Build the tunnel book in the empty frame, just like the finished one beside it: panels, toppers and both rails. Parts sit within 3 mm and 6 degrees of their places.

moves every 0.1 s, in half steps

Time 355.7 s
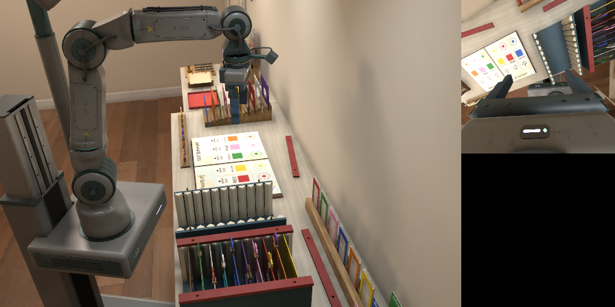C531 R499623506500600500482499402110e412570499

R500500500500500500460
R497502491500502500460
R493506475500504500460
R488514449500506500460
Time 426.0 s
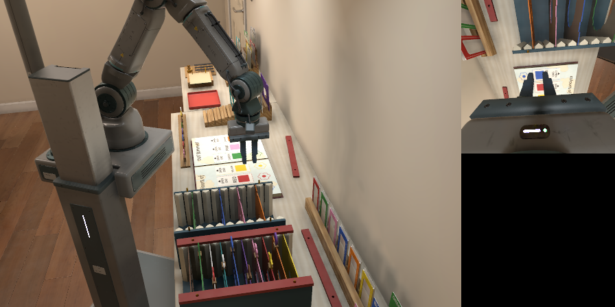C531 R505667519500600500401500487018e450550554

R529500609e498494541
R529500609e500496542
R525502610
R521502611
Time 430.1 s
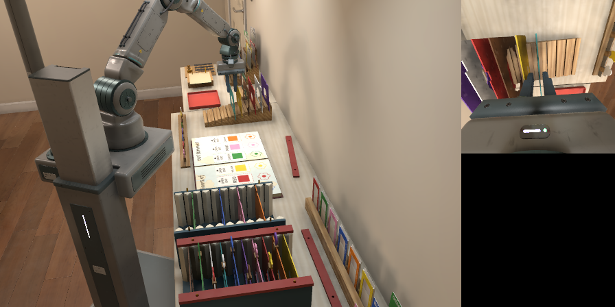C531 R491679675500600500401500486018e441568625

R500512500
hold
hold
R500498500500502500482
hold
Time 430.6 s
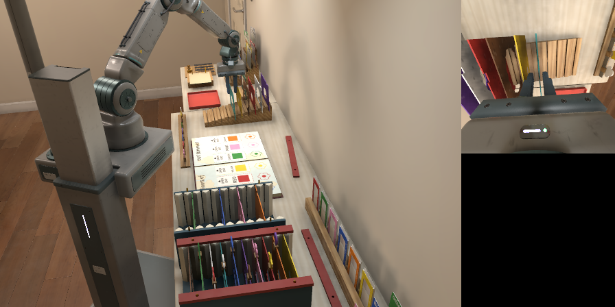C531 R491680675500600500401500486010e441569625

R500500500
hold
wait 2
R500484500
R499464498
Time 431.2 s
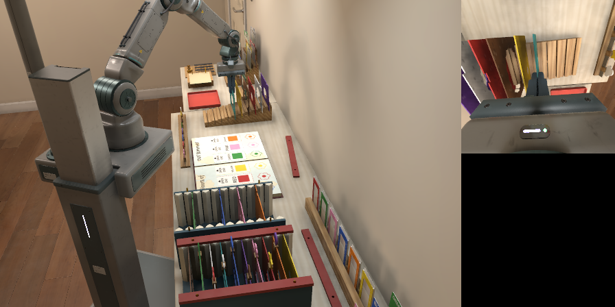C531 R491679675500600500401500487001e441568625

R500438489
R503420473
R506412453
R509414435
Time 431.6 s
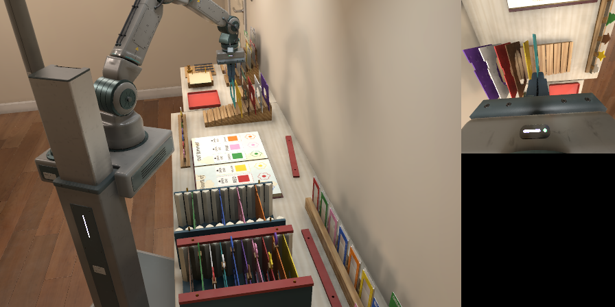C531 R491663670500600500401500487001e437560618

R510416428e482448432
R512422421
R517436413
R521452405
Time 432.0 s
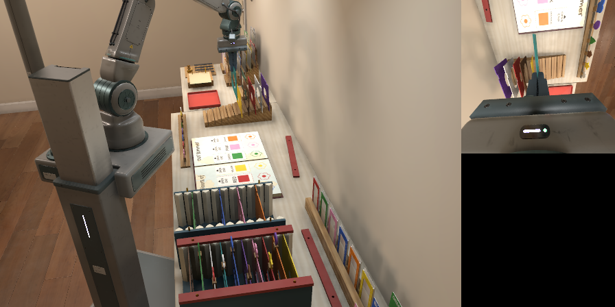C531 R494647653500600500401500487001e433549603

R525470398
R527486392
R529496392
R530498394
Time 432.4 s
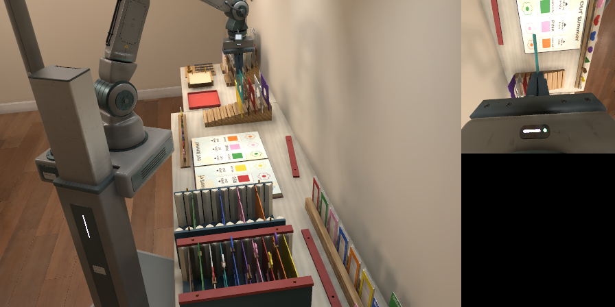C531 R500643630500600500401500487001e431545593

R529500392
R529500392
R530500394
R530500394
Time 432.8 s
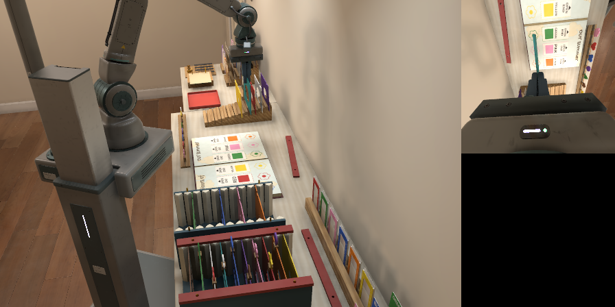C531 R506643610500600500401500487001e433543585

R527500392
R524498391
R520498391
R516500390
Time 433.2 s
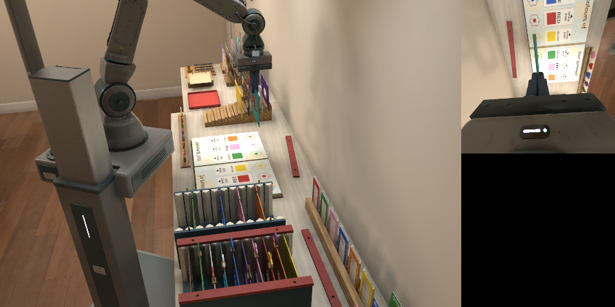C531 R512643584500600500401500487001e435543579

R509500390
R504500388
R496500389
R490500389
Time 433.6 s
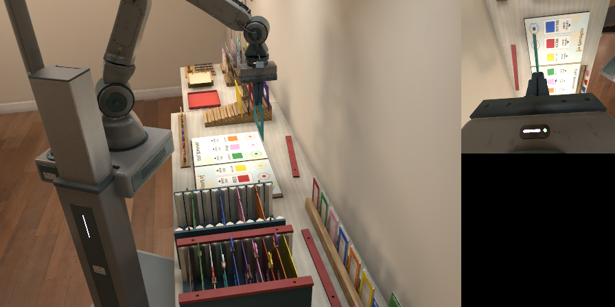C531 R514643560500600500401500487001e437543573

R482498392
R474498392
R466500393e493496462
R462500395
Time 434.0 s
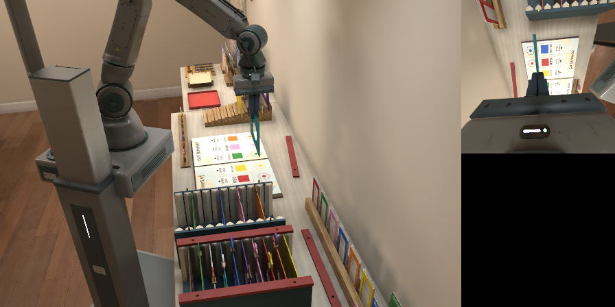C531 R509643537500600500401500487001e437543566

R456500397
R451500401
R446500403
R442500404
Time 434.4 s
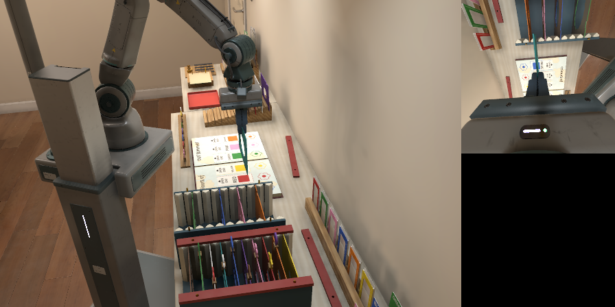C531 R499643515500600500401500487001e436542559

R443500406
R444500405
R444500403
R445500407
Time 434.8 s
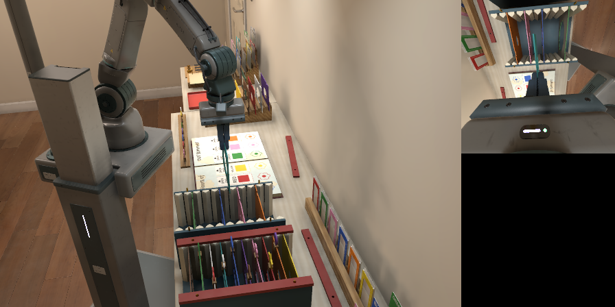C531 R487643494500600500401500487001e436543552

R452512420
R462524437
R478532463
R490534484
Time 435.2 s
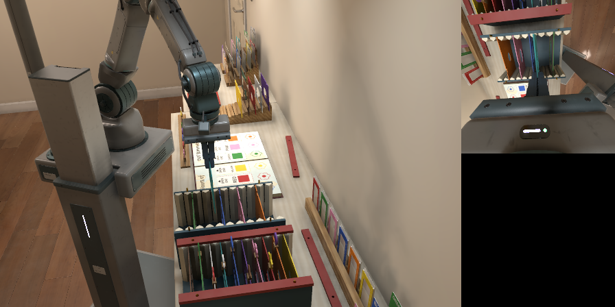C531 R479646480500600500401500487001e439546545

R497522497
R500508500
hold
hold
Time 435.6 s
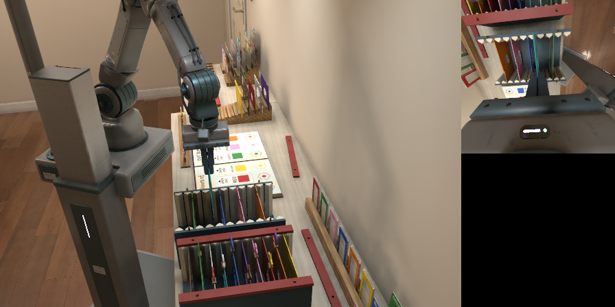C531 R478650479500600500401500487001e440547544

hold
R501510502
R501522504
R501532502
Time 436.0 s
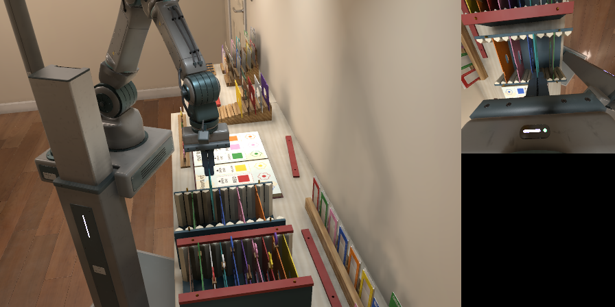C531 R478652480500600500401500487001e441547544

R500538500
R498548501
R501558502
R500570500
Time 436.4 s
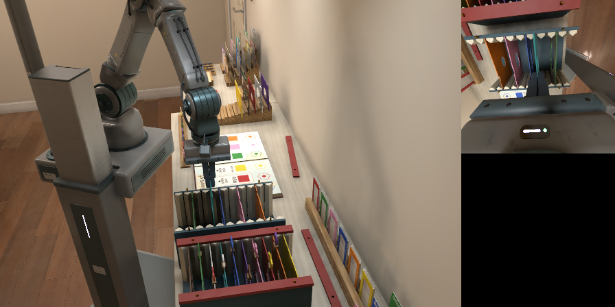C531 R478663480500600500401500487001e446550541

R500578500e529528468
R500580500e528530465
R501572502
R501554502
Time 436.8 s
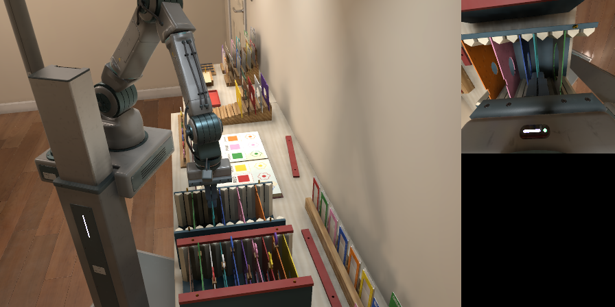C531 R478679480500600500401500487001e452557534

R500536500
R500518500
hold
hold
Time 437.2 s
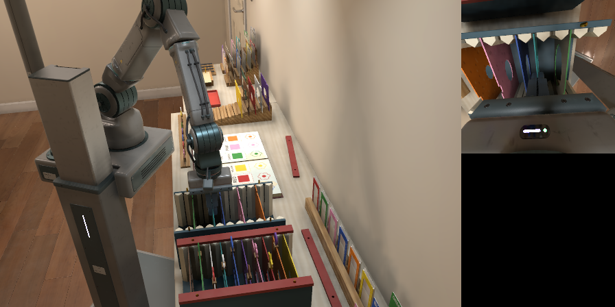C531 R478684480500600500401500487001e454559532

R501500502500500500513
hold
hold
hold
hold
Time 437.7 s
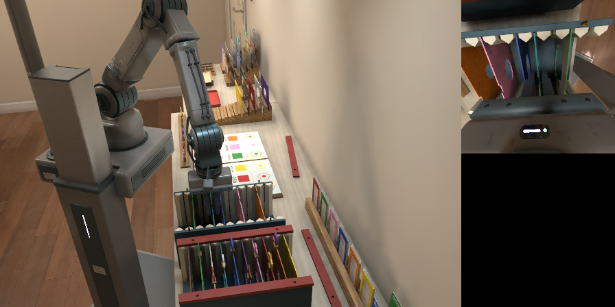C531 R478684480500600500401500487014e454559532

hold
R500482500
R501462502
R501438515
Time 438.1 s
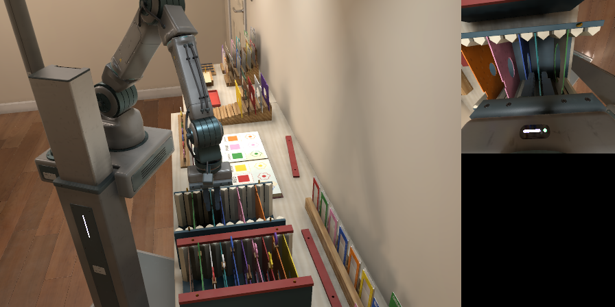C531 R478680480500600500401500487014e453557534

R506424534
R521436558
R539460579500500500504
R553482589
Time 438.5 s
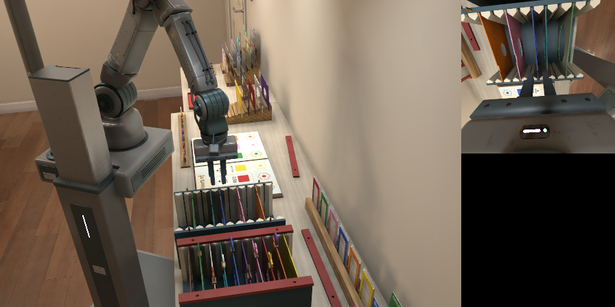C531 R484667494500600500401500487018e447550546

R559494593
R561498593
R561500593
R559500593
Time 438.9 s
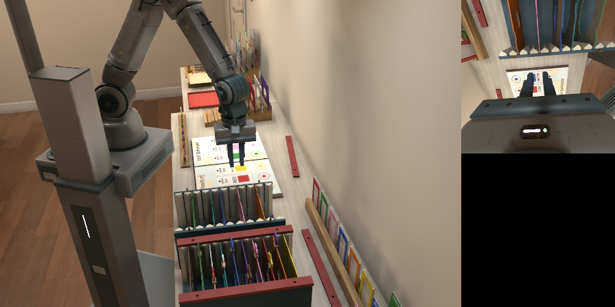C531 R497667514500600500401500487018e448549557

R559500593
R556500595
R552502598
R545502601e505504538
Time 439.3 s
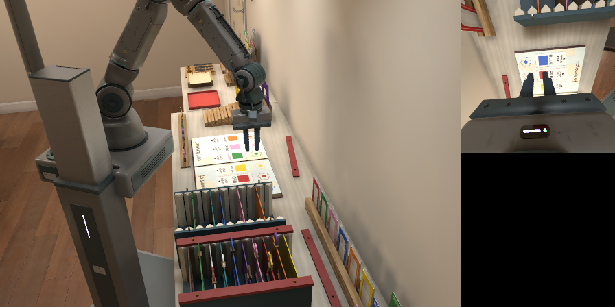C531 R508667535500600500401500487018e451550567

R539500603
R533498603
R528500607
R520500610
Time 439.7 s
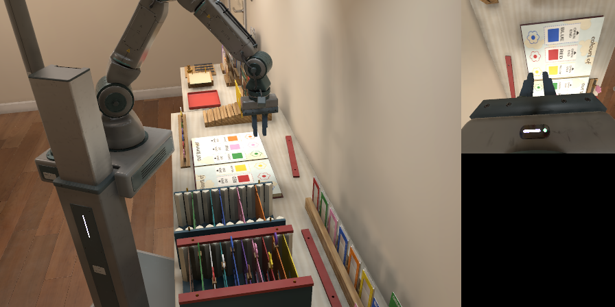C531 R515667558500600500401500487018e451551576

R514500610
R505500609
R499500609
R494500608
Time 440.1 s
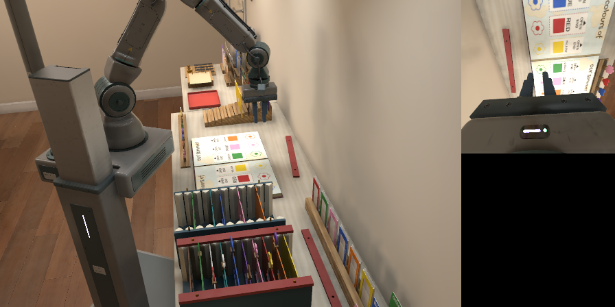C531 R515667582500600499401500487018e449551586

R489500610
R484500610
R482500609
R480500609
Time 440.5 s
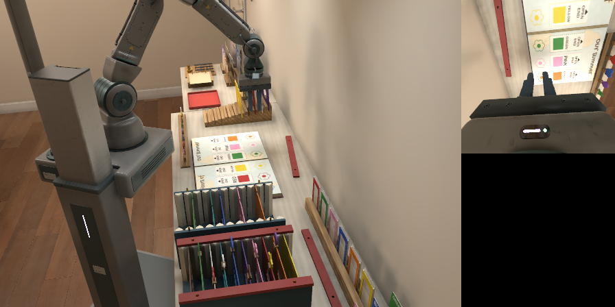C531 R512667605500600499401500487018e445552596

R480500609
R482500609e488510536
R481500607502498499500
R481500607
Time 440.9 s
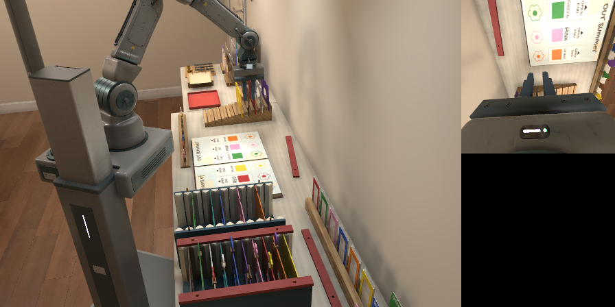C531 R507667629500600500401500486018e442554605

R480500609
R480500609
R482500609
R482500609
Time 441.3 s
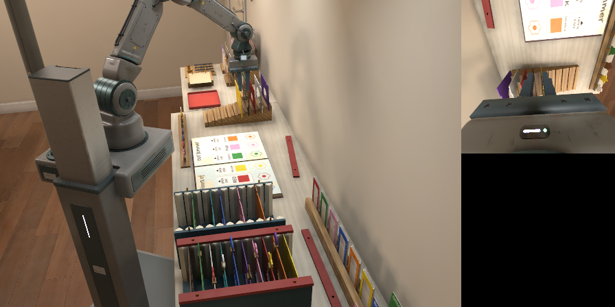C531 R503667652500600500401500486018e439559615

R481502607
R480502605
R482502596
R488510568
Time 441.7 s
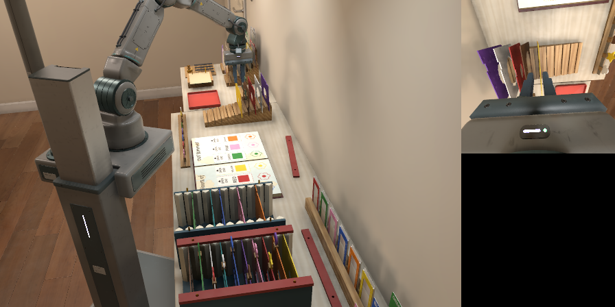C531 R499667674500600500401500486018e437566625

R494520536
R498514513
hold
hold
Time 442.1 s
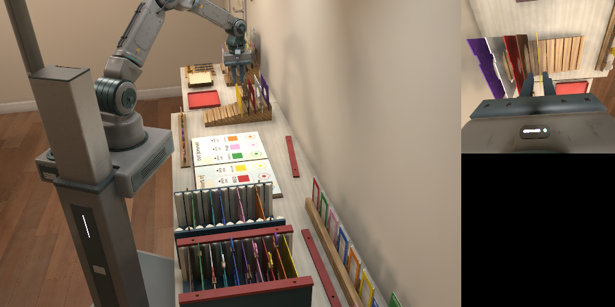C531 R498670677500600500401500486018e438569628

hold
hold
R499510498
R499520498
R500532500
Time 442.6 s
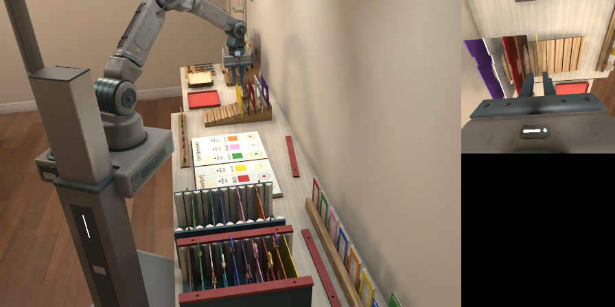C531 R498672676500600500401500486018e438570629

R502538499
R499534498
R500522500
R500510500501500502500
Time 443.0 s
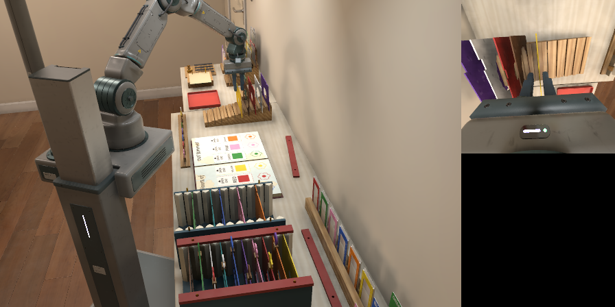C531 R498678676500600500401500486018e439573631

hold
hold
hold
R500500500500500500482
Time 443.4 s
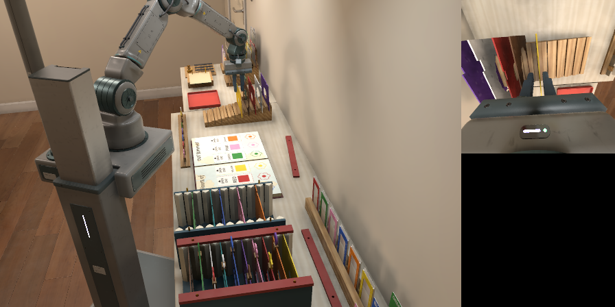C531 R498679676500600500401500486018e440573631

R500500500
hold
hold
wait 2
R500484500
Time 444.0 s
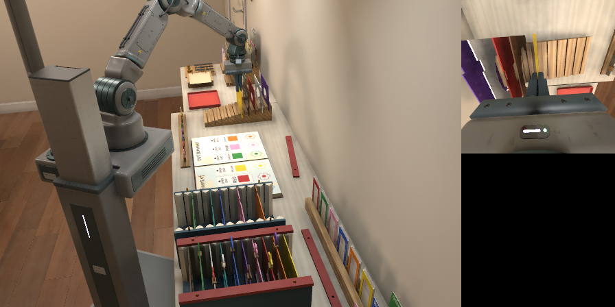C531 R498679676500600500401500486001e440573631

R499464498
R502438489
R504422475
R506416453
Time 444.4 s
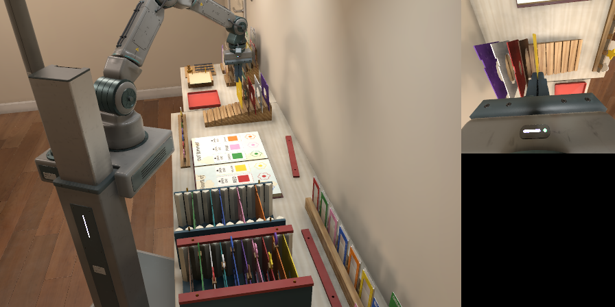C531 R498667674500600500401500486001e437567626

R509416435
R509420424
R509426420
R509438412498500501500
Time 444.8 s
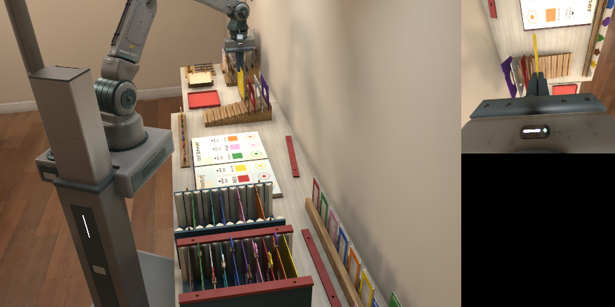C531 R501648656500600501401500486001e433556614

R510452403
R511472396
R508486393
R509496390
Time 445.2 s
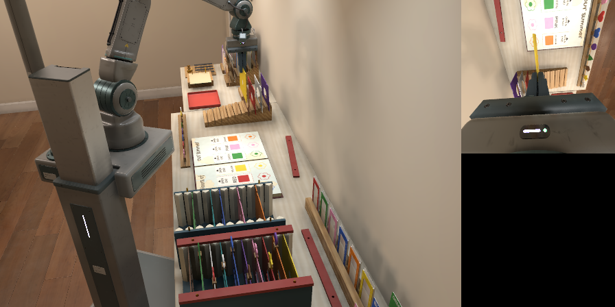C531 R503643634499600500401499486001e431548602

R509498390
R509500390
R509500390
R509500390
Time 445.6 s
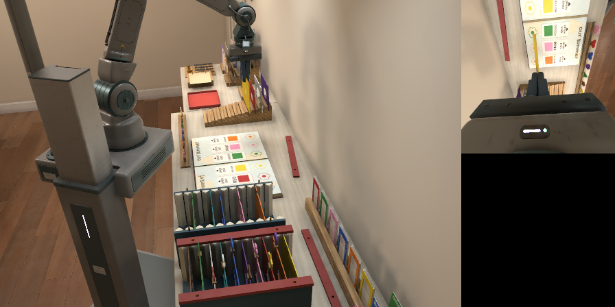C531 R505643610499600500401499486001e430544592

R509498390
R507498391499502498500
R507500391
R509500390
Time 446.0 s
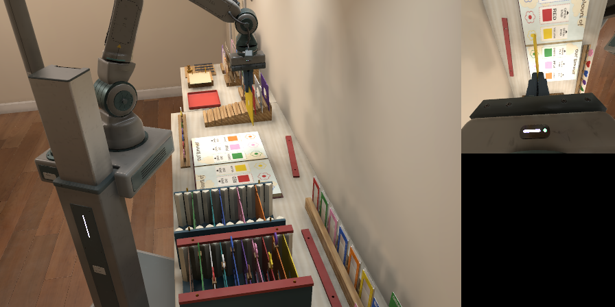C531 R507643586500600500401500487001e430542584

R511500390
R509500390
R507500391
R507498391
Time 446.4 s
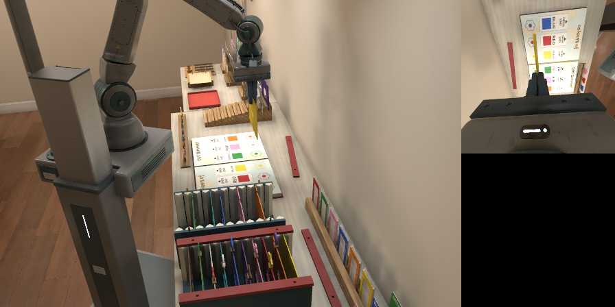C531 R509643563500600500401500487001e433542579

R509500390
R509500388
R509500390e533512467
R509500390e536514464
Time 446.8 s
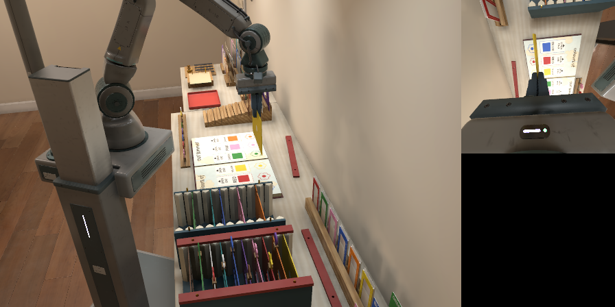C531 R512643539500600500401500487001e440544573

R507500391
R507500391
R509500390
R509498390
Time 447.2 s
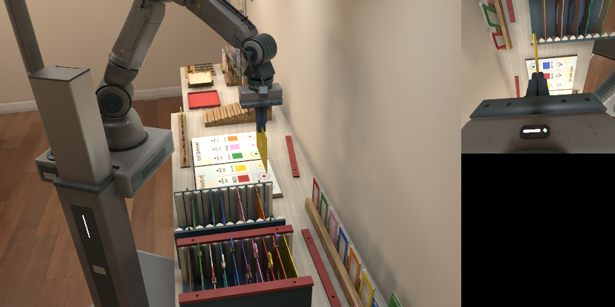C531 R514643515500600500401500487001e449549565

R509498390
R507500391
R507504395
R507514413
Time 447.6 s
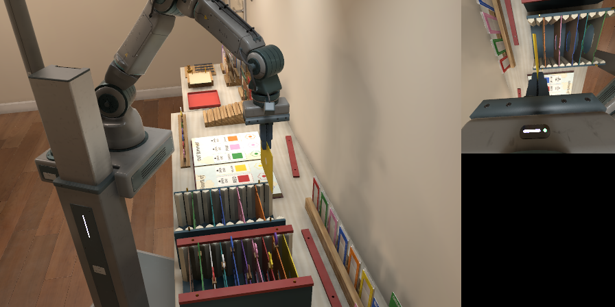C531 R516643492500600500401500487001e458556553

R506526434
R503534463
R501534485
R499522496
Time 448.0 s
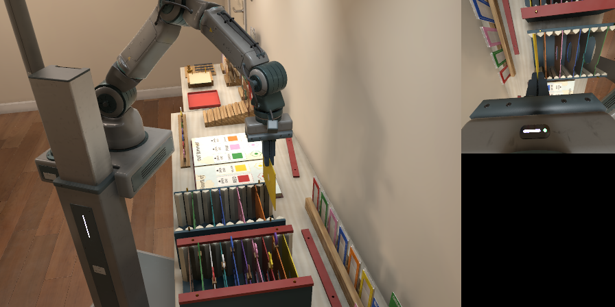C531 R517650485500600500401500487001e463561547

hold
hold
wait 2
R501510497
R501520496
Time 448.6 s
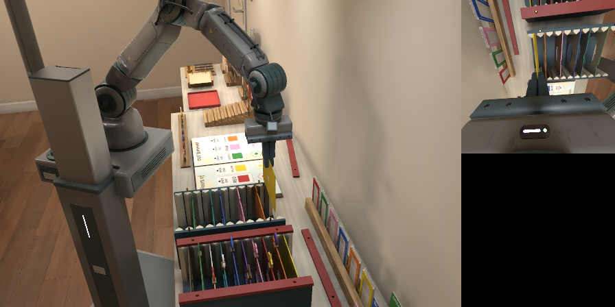C531 R517651485500600500401500487001e463562547

R501532497501502502500
R500538500
R500548500500500500500
R499558498
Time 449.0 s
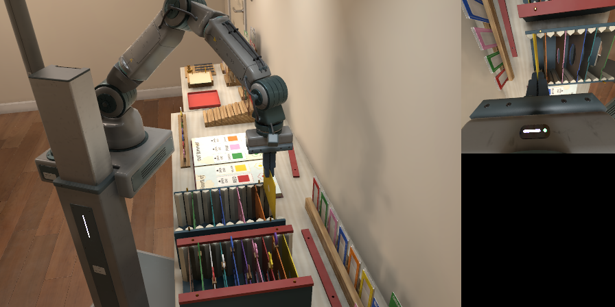C531 R517660484499600500401500488001e466565545

R497570499
R498578501
R500578500
R500572500
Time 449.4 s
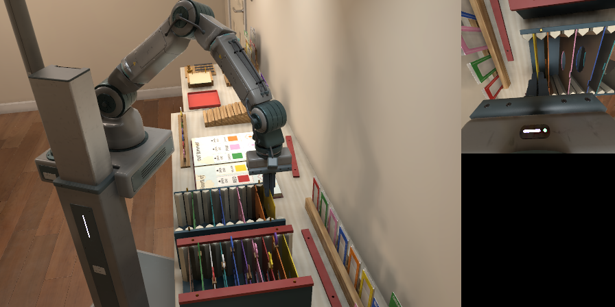C531 R517676484500600500401500488001e471571543

R500554500
R500534500
R498516501
hold
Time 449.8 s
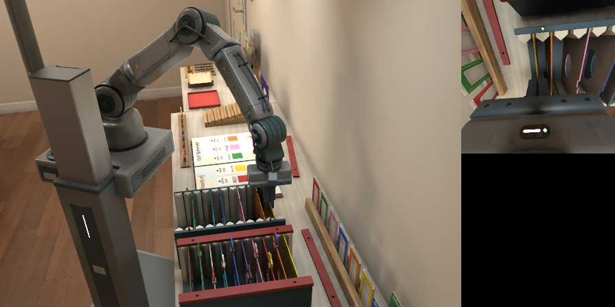C531 R517684484500600500401500488001e473575541

hold
R500500500500500500513
hold
hold
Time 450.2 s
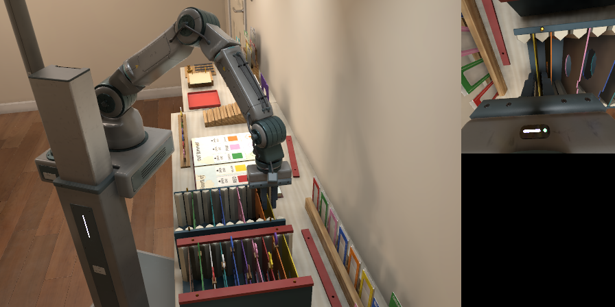C531 R517684484500600500401500488014e473575541

hold
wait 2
R500484500
R499464503
R499438515
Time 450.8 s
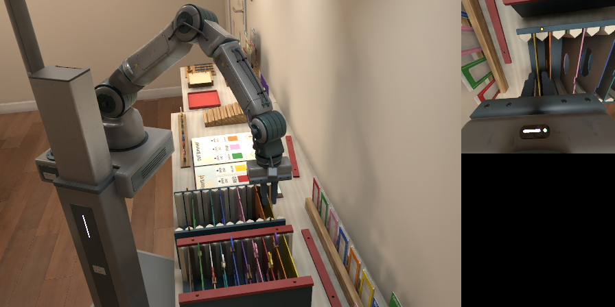C531 R517679485500600500401500488014e472573542

R497424533
R497434563
R497456586500500500504
R496478601
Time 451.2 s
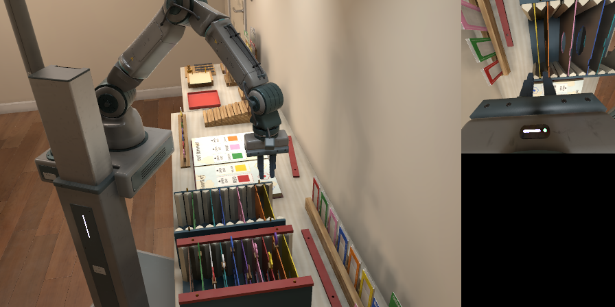C531 R516667499500600500401500488018e466563552

R494492606
R494500608
R495502610
R495500610
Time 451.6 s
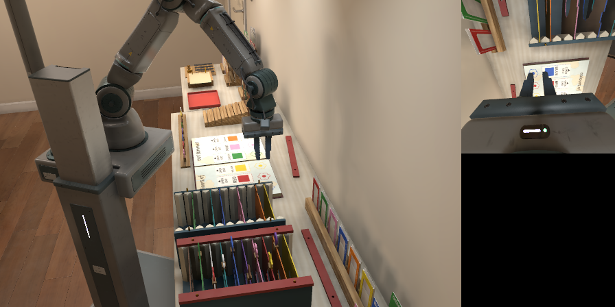C531 R514667523500600500401500488018e460556565

R495500610
R494500608
R494500608
R496500608
